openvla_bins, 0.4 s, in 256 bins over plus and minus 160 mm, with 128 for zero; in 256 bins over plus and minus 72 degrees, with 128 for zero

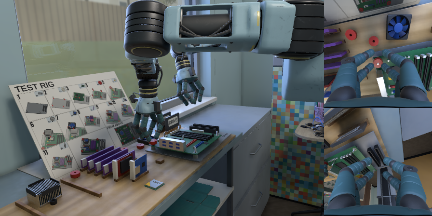R 125 -30 1061, 25 96 -11, 84 -16 52, 23, tips 19 -20 131, 19 19 131, -19 19 131, -19 -19 131. L -43 90 884, 1 96 27, 71 -19 67, 15, tips 18 16 131, 19 -15 131, -19 -17 132, -19 15 131. Base. Camera 342, -5 -97 -22

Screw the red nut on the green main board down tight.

128 128 128 128 128 128 53 128 128 128 128 128 128 128 128 128 128 128 128 126 131 117 124 47 110 24 128 126 128 128 130 128 128 129 128 128 127 128 128 128 128
